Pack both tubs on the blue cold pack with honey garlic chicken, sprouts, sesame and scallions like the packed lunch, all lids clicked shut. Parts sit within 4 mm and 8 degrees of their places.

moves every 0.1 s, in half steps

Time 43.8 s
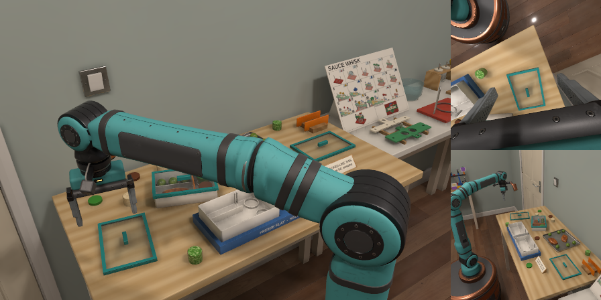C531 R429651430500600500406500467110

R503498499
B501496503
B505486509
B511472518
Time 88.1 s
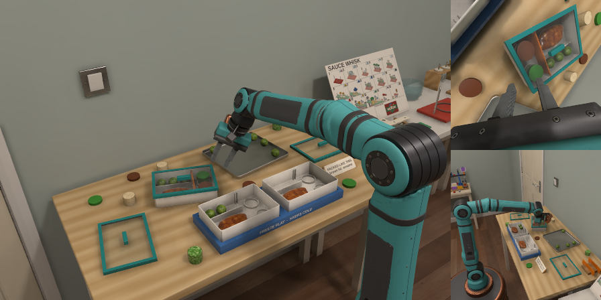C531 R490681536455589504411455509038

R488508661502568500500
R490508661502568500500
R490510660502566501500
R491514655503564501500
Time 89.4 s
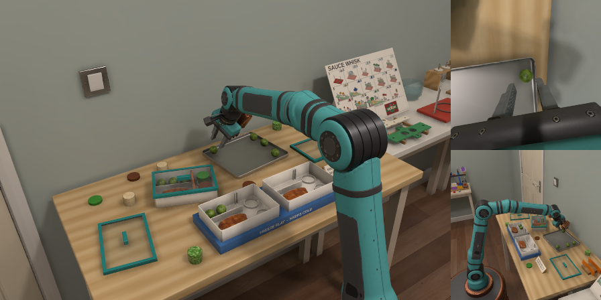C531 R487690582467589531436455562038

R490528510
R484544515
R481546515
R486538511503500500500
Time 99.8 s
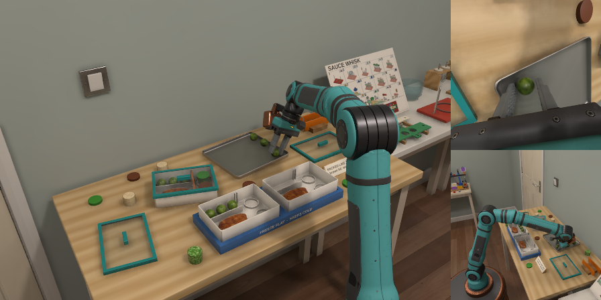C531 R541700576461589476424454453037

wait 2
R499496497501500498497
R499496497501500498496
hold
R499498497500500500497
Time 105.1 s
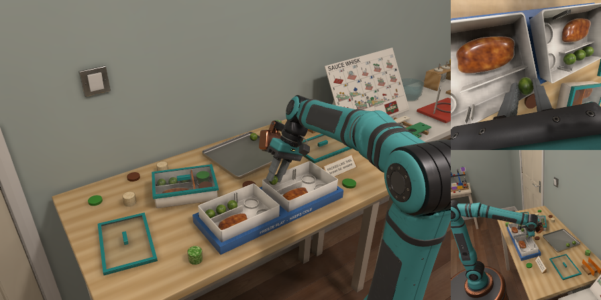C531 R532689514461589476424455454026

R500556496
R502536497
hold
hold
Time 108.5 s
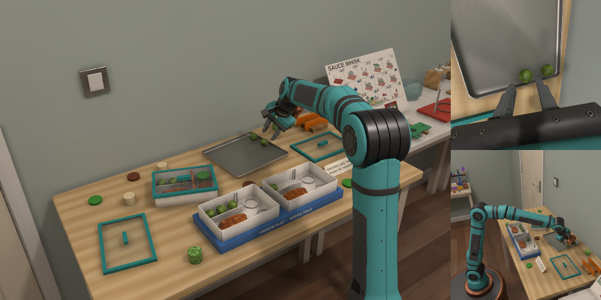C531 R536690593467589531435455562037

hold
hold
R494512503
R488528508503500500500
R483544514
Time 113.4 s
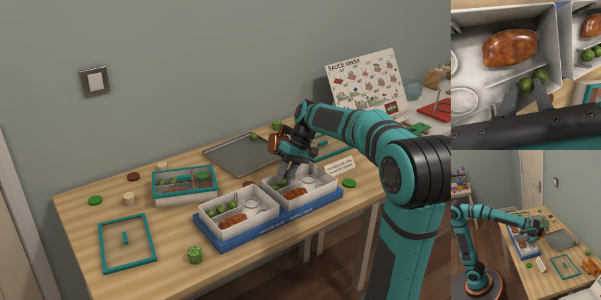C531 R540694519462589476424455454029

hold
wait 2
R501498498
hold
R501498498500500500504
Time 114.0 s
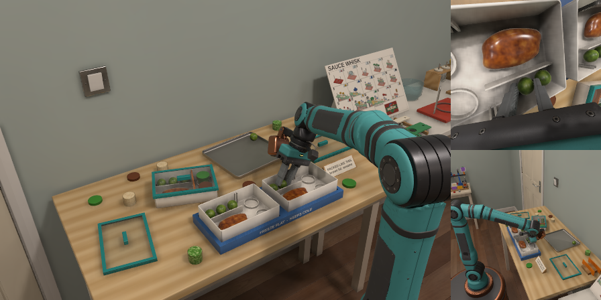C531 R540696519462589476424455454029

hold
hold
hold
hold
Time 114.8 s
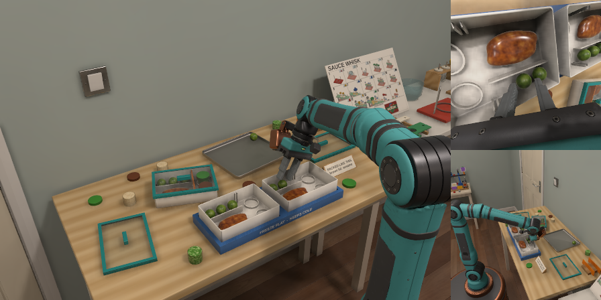C531 R542690519462589476424455454033

R494428541500518500500
R483458579500534500504
R473488620500552500500
R469502648500566500500
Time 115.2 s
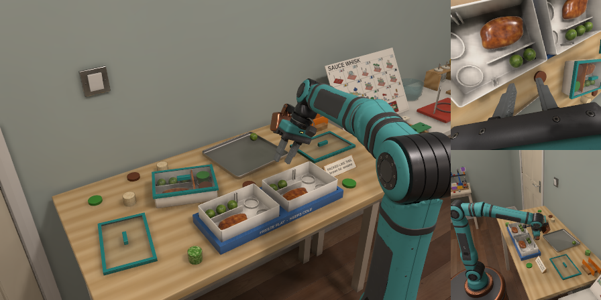C531 R540679531458589483417455467037

R468508662502572501500
R467508667502576501500
R467508669502576502500
R468508668502576502500
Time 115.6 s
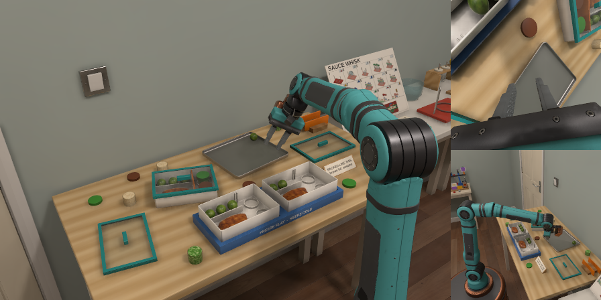C531 R534681559455589501411455505037

R469510668502576502500
R469510667504576499500
R470514665504574499500
R471520655504570498500
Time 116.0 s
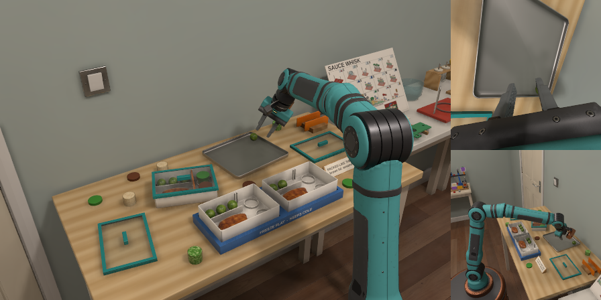C531 R529683588460589521421455543037

R479534616503554501500
R486542575503536501500
R494534533
hold
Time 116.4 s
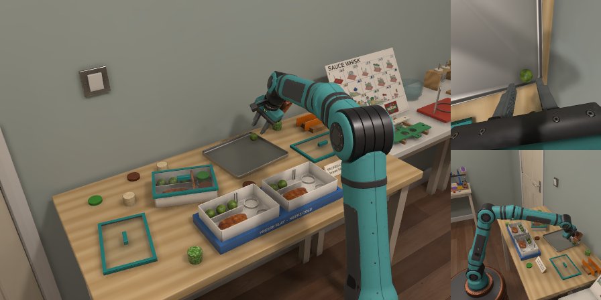C531 R526690605467589531435455561037

hold
hold
R493512501
R487526507
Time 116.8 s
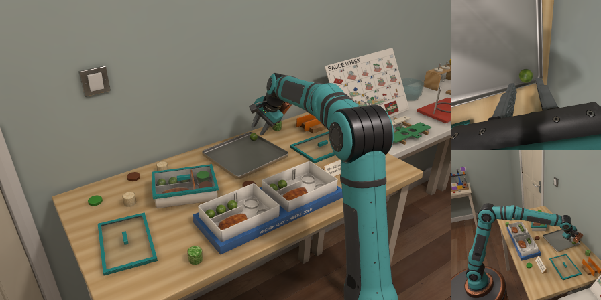C531 R526691605467589531435455561037

R481542512
R481546515
R484538512
R487526507
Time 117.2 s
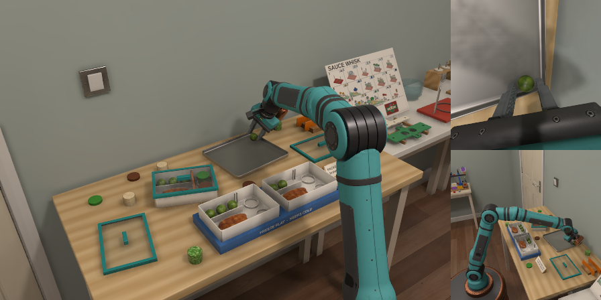C531 R523699608467589531435455561037

R491512503
hold
R499500499
hold
hold
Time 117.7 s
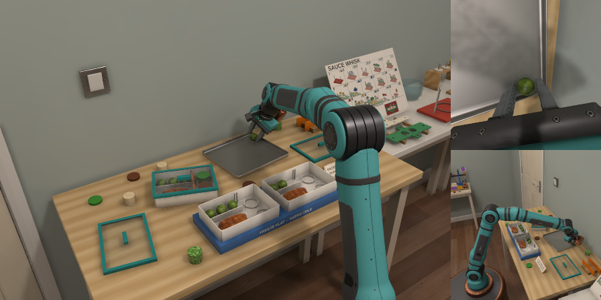C531 R522700608467589531435455561037

R500496497500500500497
R500496497500500500496
hold
R500498497500500500497
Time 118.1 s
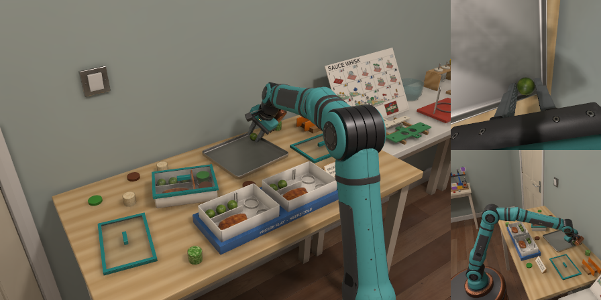C531 R522700608467589531435455561031

hold
hold
hold
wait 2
R499496499500500500497
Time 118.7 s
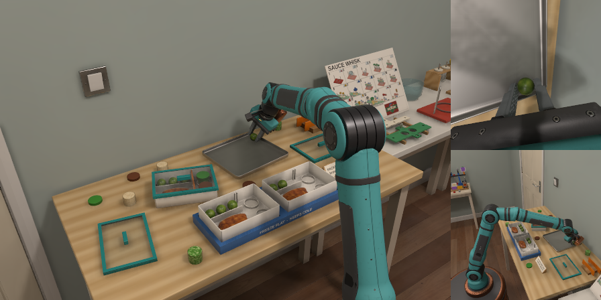C531 R522700608467589531435455561030

R499496499500500500496
R499496499500500500509
R500496497500500500497
hold
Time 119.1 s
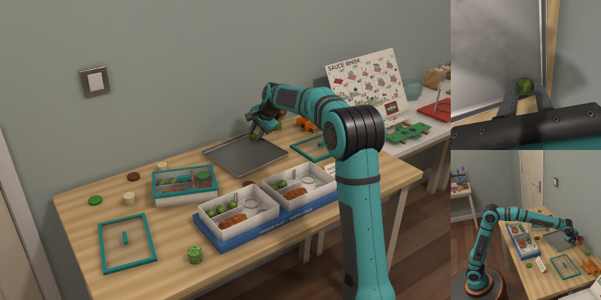C531 R522700608467589531435455561028

hold
R500498497500500500496
R499498499500500500509
R499498499500500500497
R499496499503500500496
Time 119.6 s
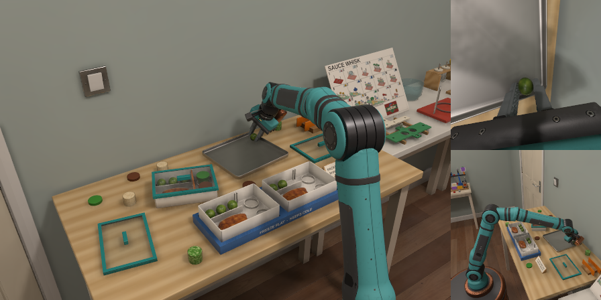C531 R522700608467589531435455561026

R500496497503500500509
R500496497500500500497
hold
R499498499500500500509
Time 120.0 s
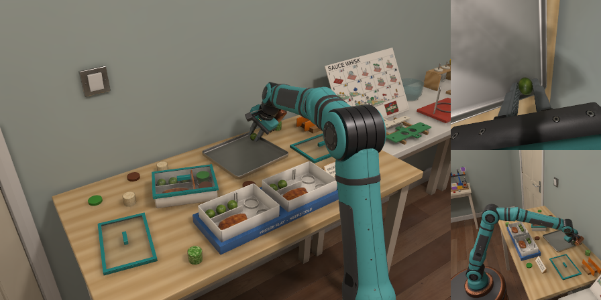C531 R522700608467589531435455561025

hold
R499492496
R500468492500498500500
R505440482500494500509
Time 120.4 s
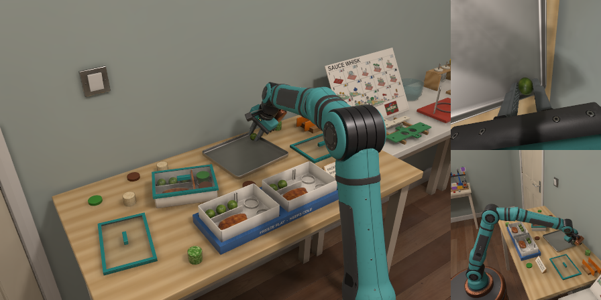C531 R522699608467589531435454561025

R516414450500478500509
R525404412500462500500
R536414374500446500509
R542434353499436498500
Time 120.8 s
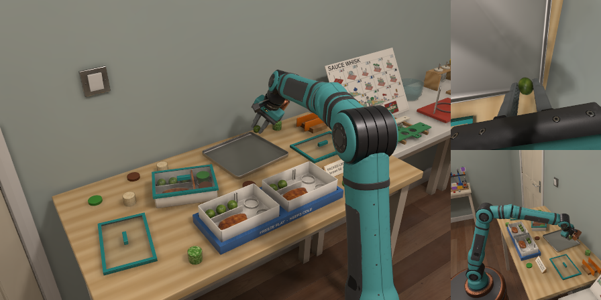C531 R526685596462589525425454548026

R545460341499430498509
R547474337499428498500
R550486333498426501500
R551492332498426499509
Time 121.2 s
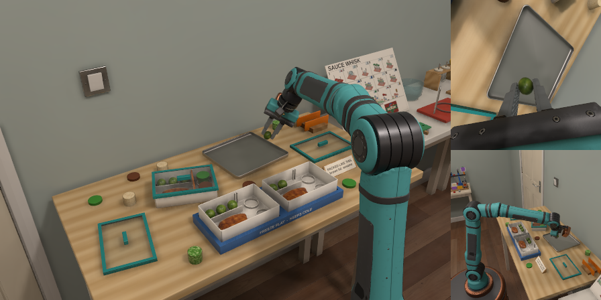C531 R534679569455589508412455513026

R552496331498426498500
R552498332498426498500
R552500335498428500500
R550502346498432500500
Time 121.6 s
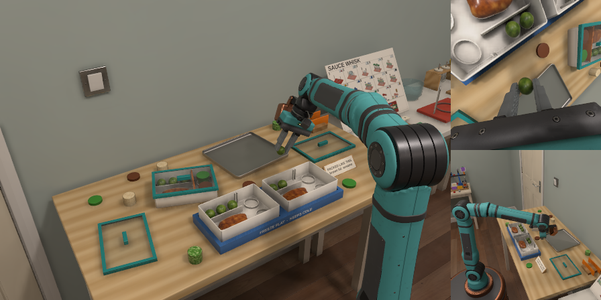C531 R543679541456589488414455475026

R540508378498446499500
R527512416498462499500
R515512456
R506508481498492499500
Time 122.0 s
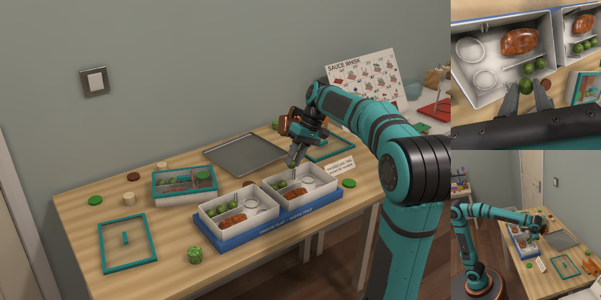C531 R548681524461589477424455454026

hold
hold
R501498498
R501502498
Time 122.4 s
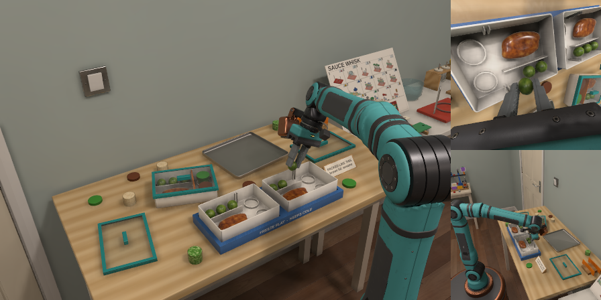C531 R549681524461589476424455454026

R501522498
R501544498
R501564498
R500568500
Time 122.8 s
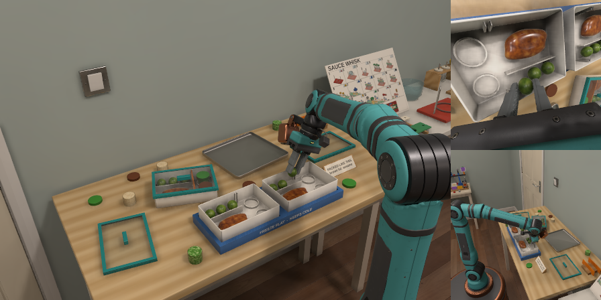C531 R549689524461589476424454454026

R501554498500500500509
R501536498
R501516498
hold
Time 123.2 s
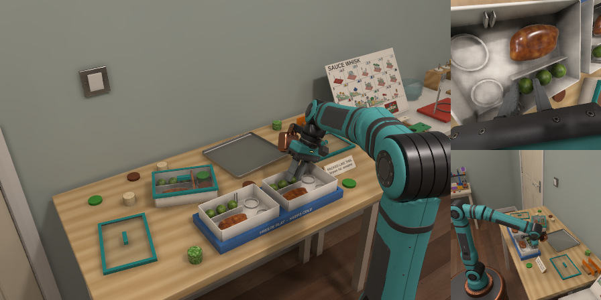C531 R549695524461589476424454454026

hold
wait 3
R499498497500500500510
R499498497500500500506
hold
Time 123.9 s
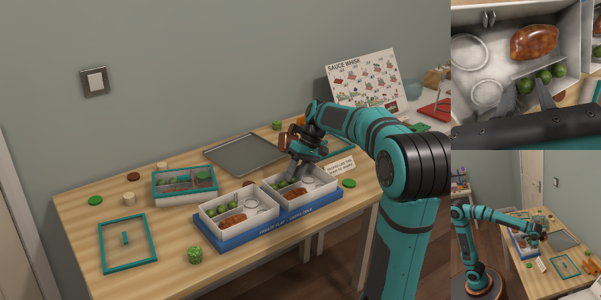C531 R549695524461589476424454454035

hold
hold
hold
hold
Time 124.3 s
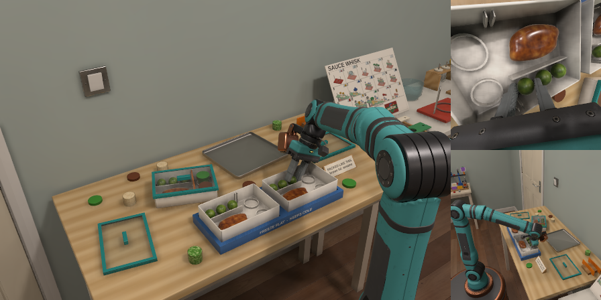C531 R549695524461589476424454454032

R508472502
R515444507
R514414508
R512408512501496498500
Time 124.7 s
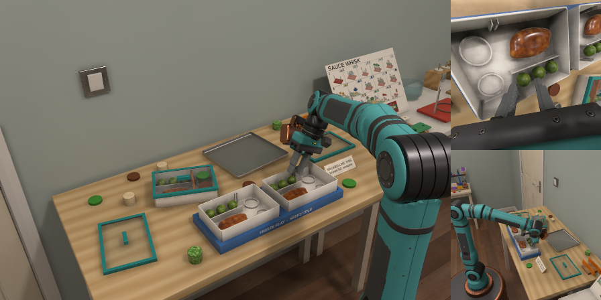C531 R551686525461589476424455454032

R516426535503484495500
R529454567507470493490
R543484606509454489500
R554498630512442487500
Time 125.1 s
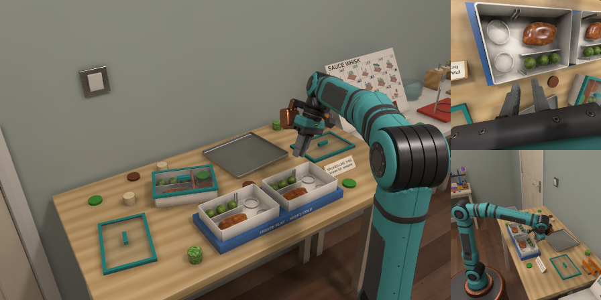C531 R556678537470592474432460438022

R559502645514436486500
R561504651516434487500
R561504652517434489500
R561504652518434491500
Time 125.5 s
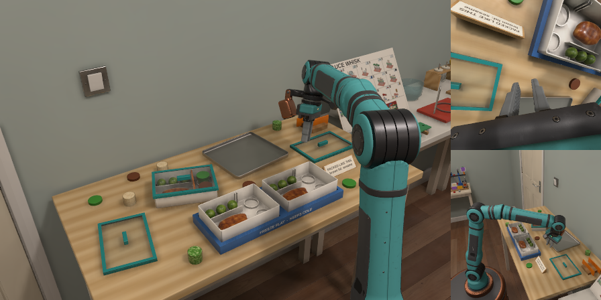C531 R566680564487596474459471414022

R559502652520434491500
R559502653521434493500
R558502656522434496500
R558504656522434498500
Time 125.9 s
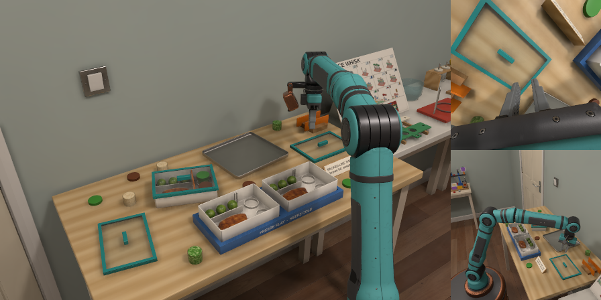C531 R575680587498598481490481402022

R556502657522434500500
R554502654522434502500
R553506652520434504500
R549514642519438506500
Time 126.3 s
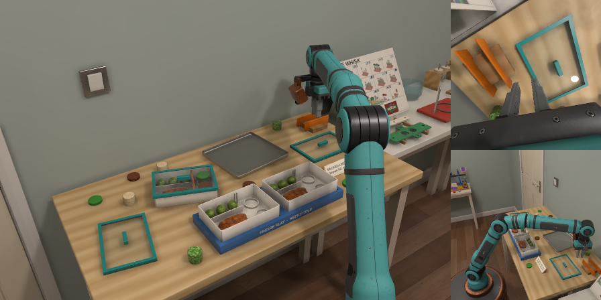C531 R586681617502600494534494406022

R536530609515454505500
R524538568512470503500
R508530529
hold
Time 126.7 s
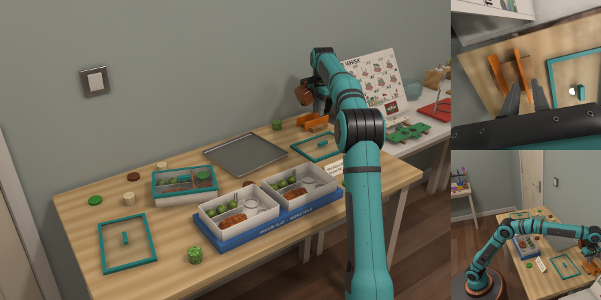C531 R590688630500600500550500413022

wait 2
R499498497500500500500
hold
R498512499
R496536502500496500500
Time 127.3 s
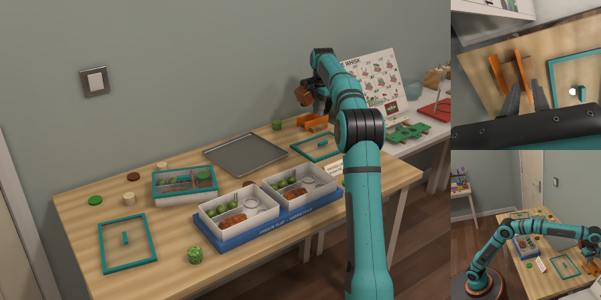C531 R590688630500600500550500413022

R494550503
R495546501
R497526498
R499510497
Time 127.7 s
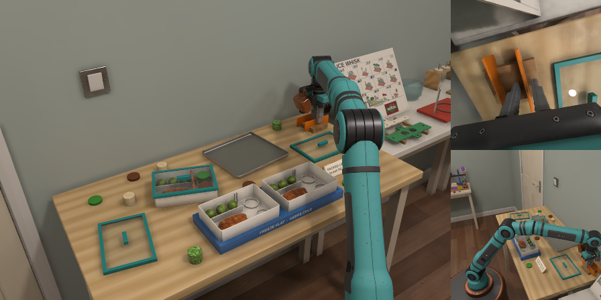C531 R589696630500600500551500414022

hold
hold
hold
hold
R499496497500500500478
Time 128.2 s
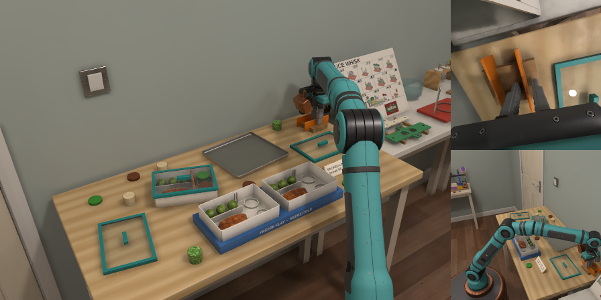C531 R589697630500600500551500414022

hold
hold
hold
hold
hold
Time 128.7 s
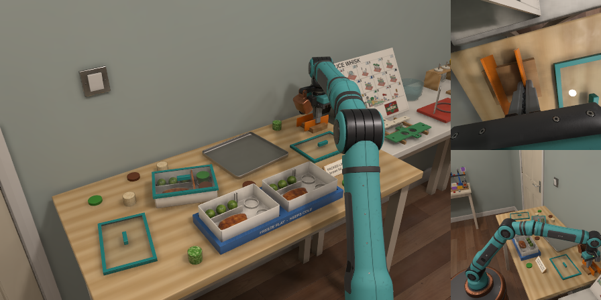C531 R589697630500600500551500414003

R499470497
R498442492500502500500
R492414467500512500500
R484406434500524500500
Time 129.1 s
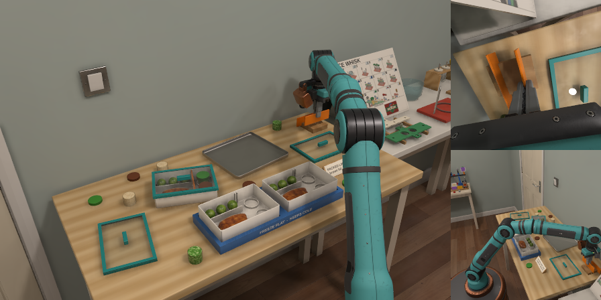C531 R589688628500600500548500413003

R474418397500538500500
R468436372500548500500
R464462356500556500500
R461476350500560500500
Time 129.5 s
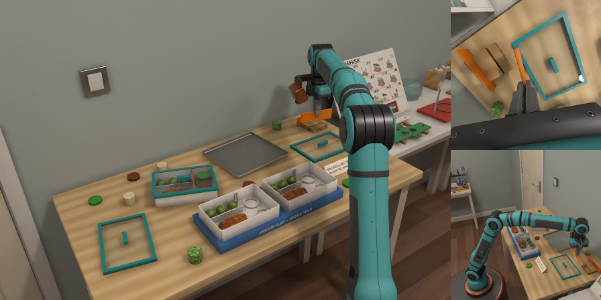C531 R583678607500600500522500402003

R460486348499560502500
R459492349500560502500
R460496348500560502500
R461498346500560500500
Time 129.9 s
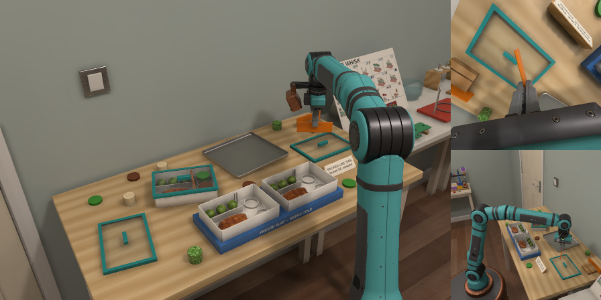C531 R577677581500600500486500401003

R461496345500560500500
R461496347500560500500
R461496349498560501500
R461498348498560501500
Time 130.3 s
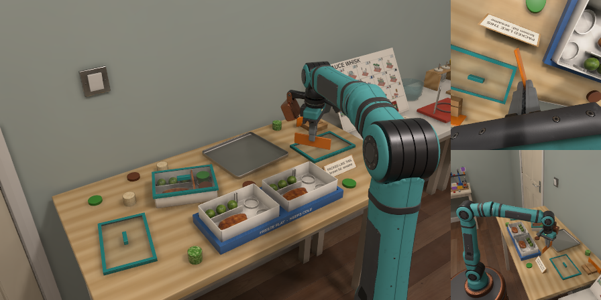C531 R570677555500600500452500412003

R460498348498560501500
R459498349501558502500
R461496354501556502500
R465498365500552500500
